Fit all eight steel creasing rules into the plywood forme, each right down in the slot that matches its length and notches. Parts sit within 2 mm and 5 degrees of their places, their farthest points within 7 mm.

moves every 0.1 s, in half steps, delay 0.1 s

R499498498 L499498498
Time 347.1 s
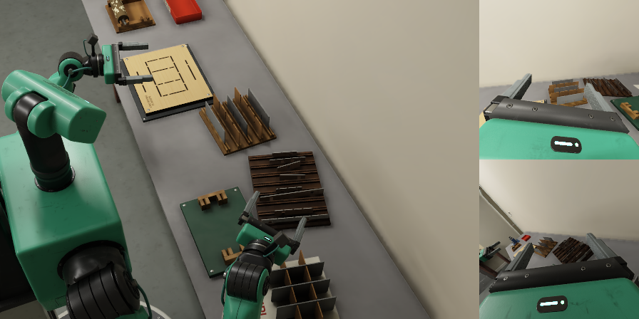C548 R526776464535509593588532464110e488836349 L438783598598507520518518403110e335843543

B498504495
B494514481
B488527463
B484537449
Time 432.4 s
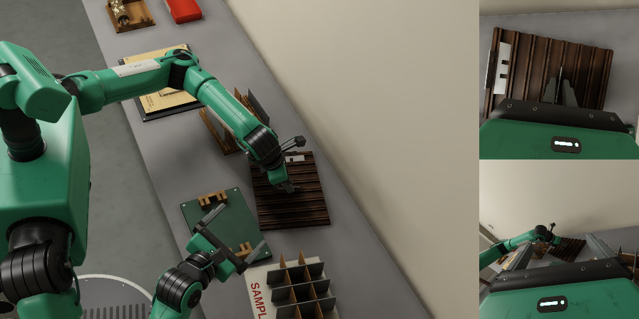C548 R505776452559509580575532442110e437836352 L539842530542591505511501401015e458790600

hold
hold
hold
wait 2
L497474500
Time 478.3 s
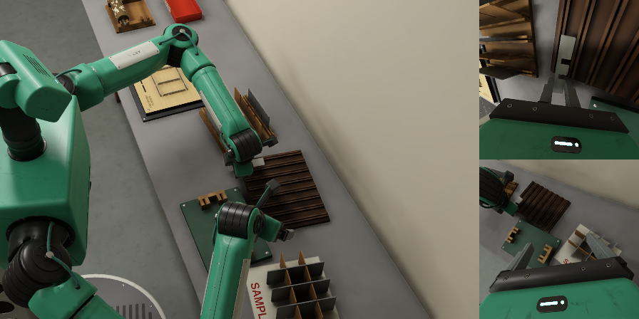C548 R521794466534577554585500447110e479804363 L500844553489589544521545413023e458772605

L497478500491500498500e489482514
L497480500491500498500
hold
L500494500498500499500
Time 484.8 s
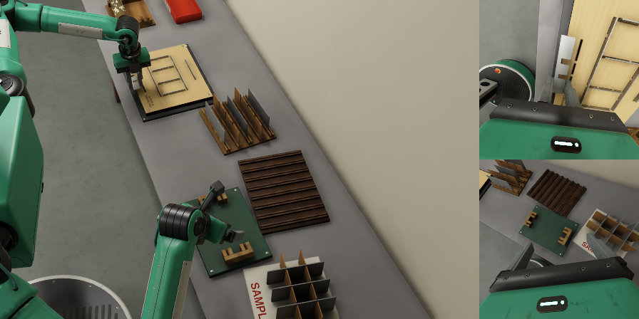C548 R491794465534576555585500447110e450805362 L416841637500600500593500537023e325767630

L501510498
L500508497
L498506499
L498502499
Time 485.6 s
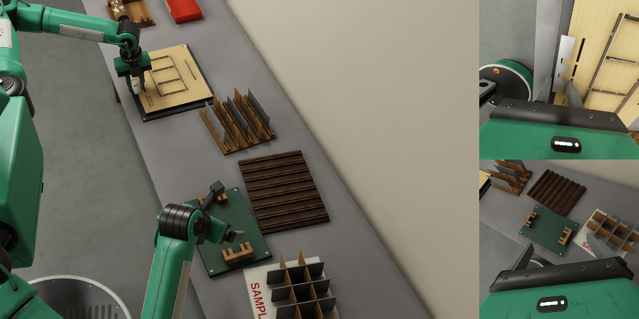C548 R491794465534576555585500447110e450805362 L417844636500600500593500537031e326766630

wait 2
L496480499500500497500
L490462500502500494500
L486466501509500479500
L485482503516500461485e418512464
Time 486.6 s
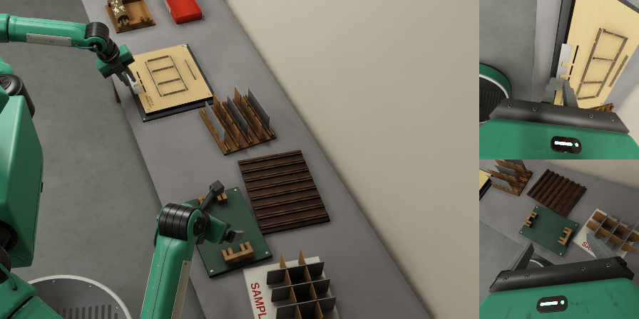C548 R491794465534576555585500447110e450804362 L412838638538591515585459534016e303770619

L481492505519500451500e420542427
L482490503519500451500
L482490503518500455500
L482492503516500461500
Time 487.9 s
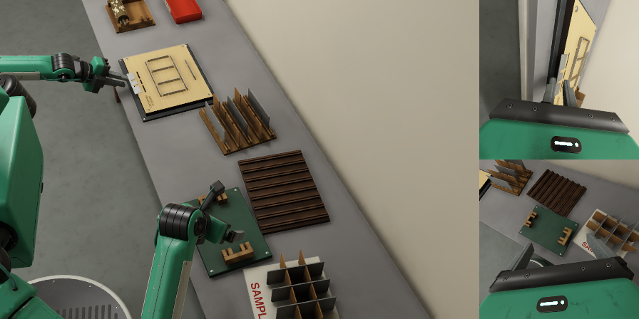C548 R491794465534576555585500447110e450805362 L408840641579553531549415520016e279789593

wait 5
L507502501
L517508504
L522512505
L517512504500500500497
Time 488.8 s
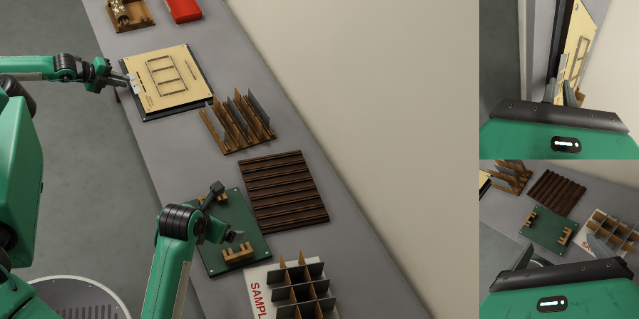C548 R491794465534576555585500447110e450805362 L410841642579553531549415520016e281791595

L510508503
L506506502
L503504500
L498502499
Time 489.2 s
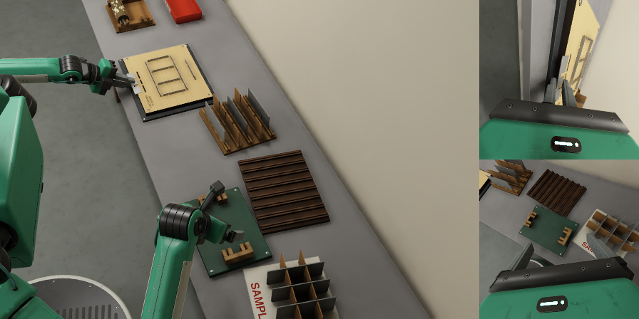C548 R491794465534576555585500447110e450805362 L413843643579553531549415520013e284795596

hold
L497502497
hold
L497502497500500500500
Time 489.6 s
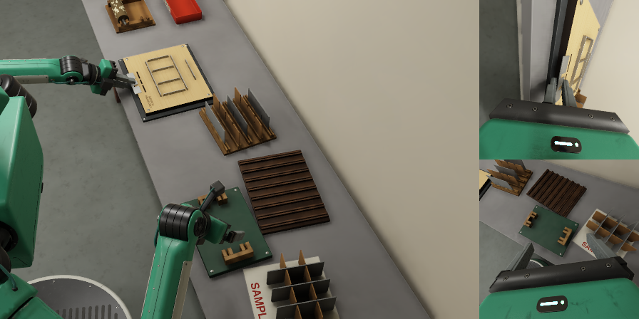C548 R491794465534576555585500447110e450805362 L414844643579553531549415520013e284795596

L497502497500500500488
hold
hold
hold
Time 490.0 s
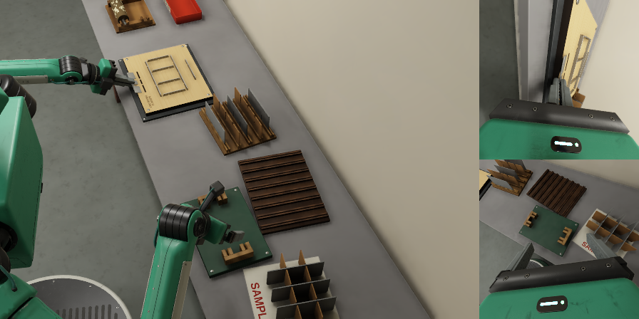C548 R491794465534576555585500447110e450805362 L414843643580551532547414519002e283796596

L496512499
L496510499
L496506499
L496504499
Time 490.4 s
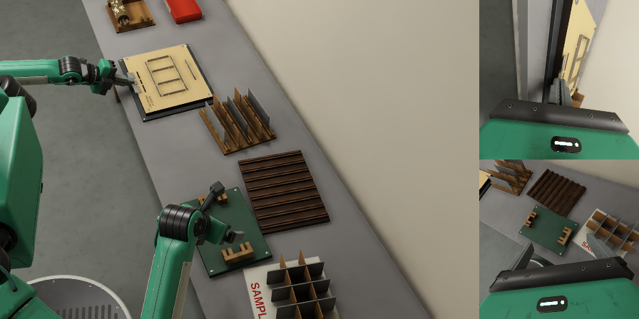C548 R491794465534576555585500447110e450805362 L414842643581550532546413518002e283797595

L496502499
L494498498
L494496498
L494490498
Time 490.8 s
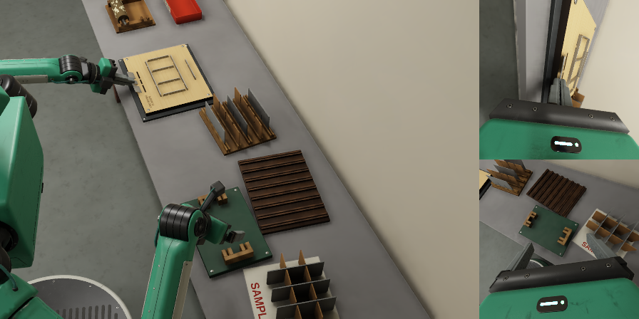C548 R492794465534577555585500447110e450805362 L414842643580551532548414519001e283796595

L494488498
L495488496
L495488496
hold
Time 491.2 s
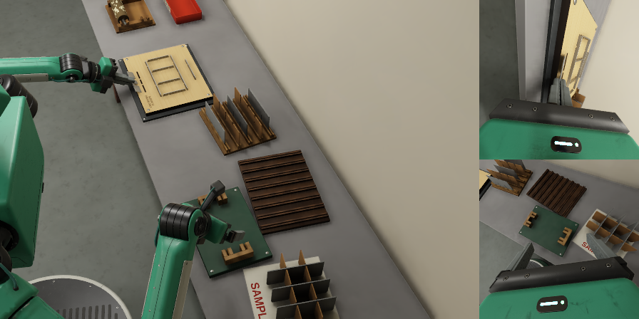C548 R492794465534577555585500447110e450805362 L414842643579553531549415520001e283795596

hold
L495466496e497470510
L494444498499502502500e496456515
L493440497494502513500e503436528
L495456496489500527500e519420546
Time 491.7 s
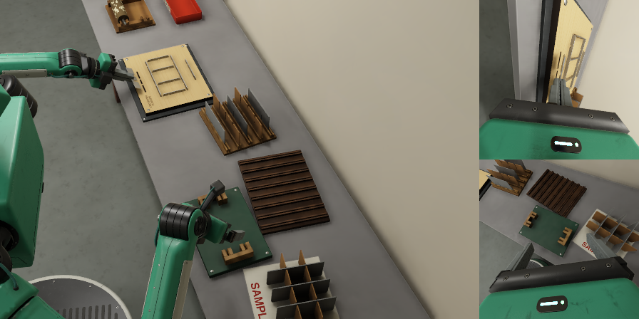C548 R491793465534576555585500447110e450805362 L413834643577555531551417520001e283786599

L500464497483500537500e534422556
L501468498482500542500
L512476502482502545500
L521486506481502546500
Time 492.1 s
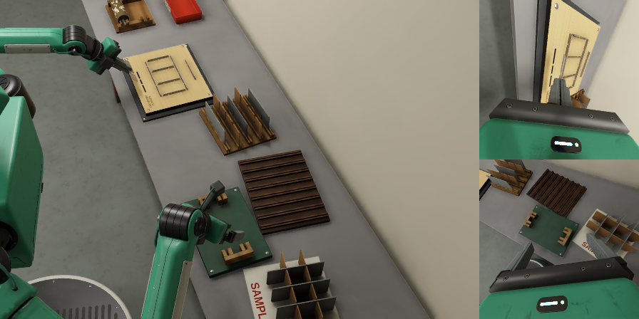C548 R492794465534577555585500447110e450805362 L413828643561576523570435528001e289774608

L528494510482500545500
L530500511482500545500
L523510506482500545500
L516516503483500543500
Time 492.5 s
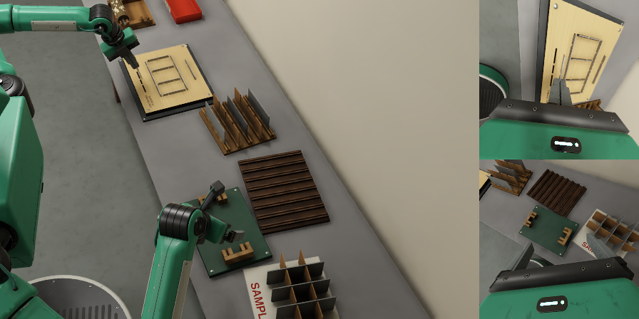C548 R492794465534577555585500447110e450805362 L418827645531595510588467535001e310766623

L504520501487500536500
L497520497491500526500
L493518497495500516500
L497516497498500506500
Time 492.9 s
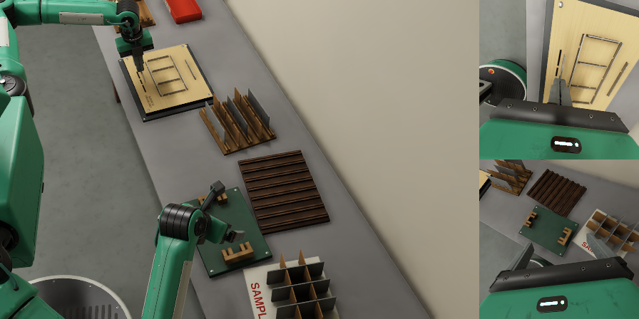C548 R492794465534577555585500447110e450805362 L420831646504600500593496537001e326764630

hold
hold
L497498500500500500500
hold
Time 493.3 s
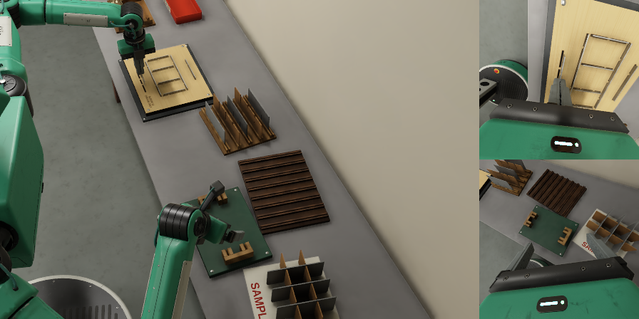C548 R491794465534576555585500447110e450805362 L420834646501600499593500537001e328764631

hold
hold
L498496496
hold
hold
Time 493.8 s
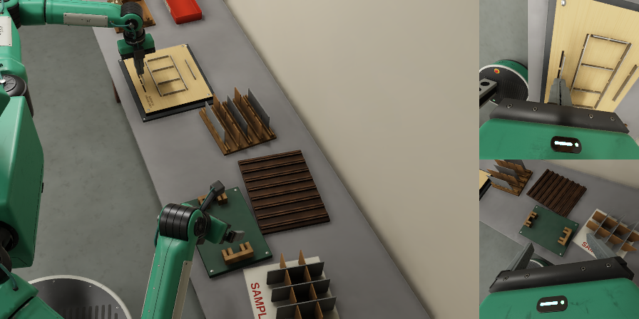C548 R492794465534577555585500447110e450805362 L420834646501600498593500537001e328764631

L498498499
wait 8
L497508497
L496520499497500500500e503506503
L497520500
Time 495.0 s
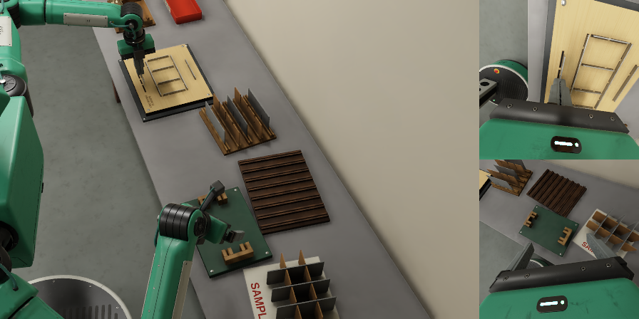C548 R491794465534576555585500447110e450805362 L420835646501600498593500537001e328764631

L498514499
L498510496
L498506496
L500504497
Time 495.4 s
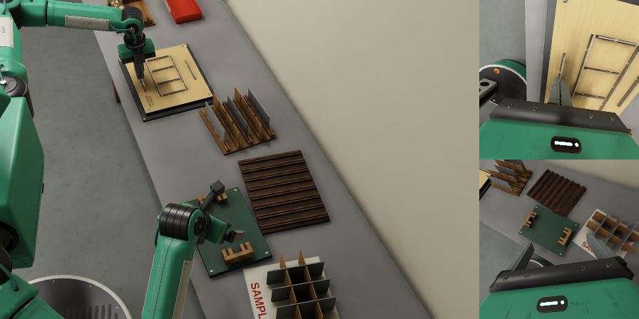C548 R492794465534576555585500447110e450805362 L420839646501600497593501537001e329765631

L498502499
L497500497
hold
L498500499
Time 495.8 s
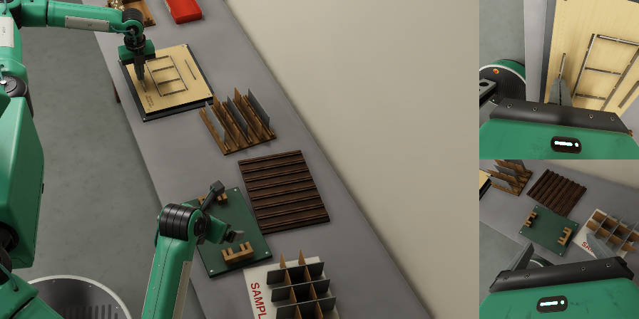C548 R492794465534576555585500447110e450805362 L420840646501600497593500537001e329764631

L503500500
L501500498
L497502497
L497506497
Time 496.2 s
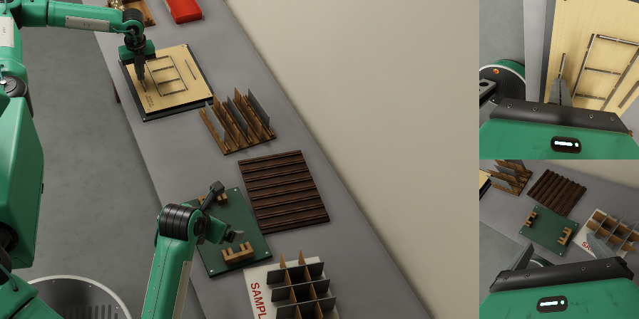C548 R491794465534576555585500447110e450805362 L420840646501600497593500537001e329764631

L497512497503500500500
hold
L498508499
L498508499
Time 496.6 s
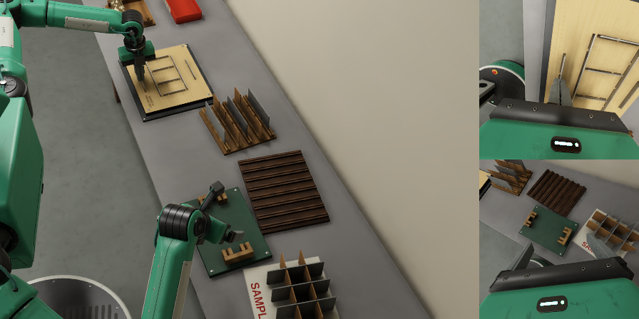C548 R491794465534576555585500447110e450805362 L420841646501600498593499537001e329764631

hold
L498508499
L498516499
L498524499
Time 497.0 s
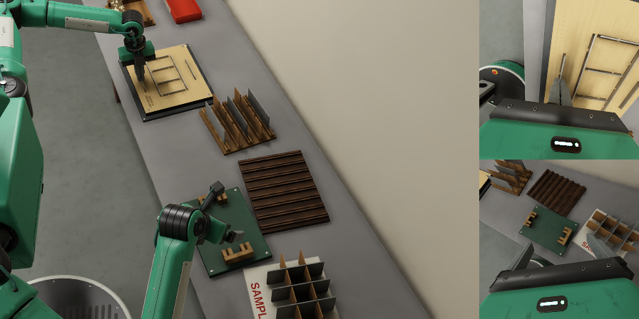C548 R491794465534576555585500447110e450805362 L420841646501600498593500537001e329764631

L498528499
L498534499
L498536499
L498536499
